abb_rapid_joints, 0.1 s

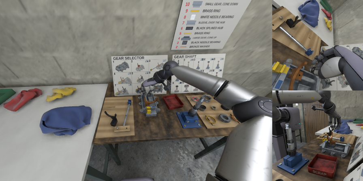R joints 121 47 65 88 -46 -60 -40, 527 -102 138, -1 0 -100, 33 94 -1, 5, tips 12 31 104, 18 48 104, 3 50 102, -11 56 102. Torso joints 659. Base. Camera 135 -8 519, 74 -5 -67, -7 -100 0
MoveAbsJ [121.2,47.3,64.6,88.4,-46.5,-59.9,-40.4], vmax, fine, tool0;
g_MoveTo 5.3;
Set_thumb [12.3,31.3,104.3];
Set_index [18.3,48.4,103.6];
Set_middle [2.8,50.2,101.8];
Set_ring [-10.7,56.1,101.7];
Set_torso [658.8];
Set_base [0.0,0.0,0.0];

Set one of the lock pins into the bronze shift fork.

MoveAbsJ [113.5,47.5,66.0,85.4,-46.4,-58.9,-50.0], vmax, fine, tool0;
g_MoveTo 0.0;
Set_thumb [11.9,38.6,102.0];
Set_index [17.8,46.8,103.0];
Set_middle [3.3,47.2,100.5];
Set_ring [-10.7,56.0,101.7];
Set_base [-0.1,0.0,0.0];
